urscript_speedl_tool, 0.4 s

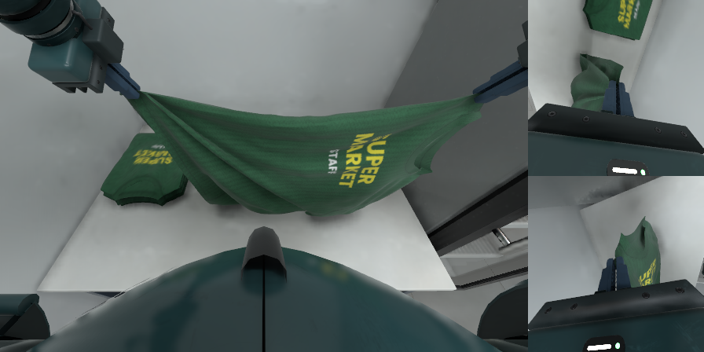R 376 165 322, 0 87 50, -1 50 -87, 4. L -230 162 331, 1 87 50, 1 -50 87, 3. Base. Head 0 50. Camera 1416, 0 77 64, 100 0 0

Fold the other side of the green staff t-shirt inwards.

speedl(in_tool([0.002, -0.042, -0.024, 0.10, 0.00, 0.00]), a=5) # right
rq_move(240) # right
speedl(in_tool([0.002, 0.040, -0.025, -0.09, -0.01, 0.01]), a=5) # left
rq_move(255) # left
set_base([0.000, 0.000, 0.000])
set_head([0.00, 0.00])
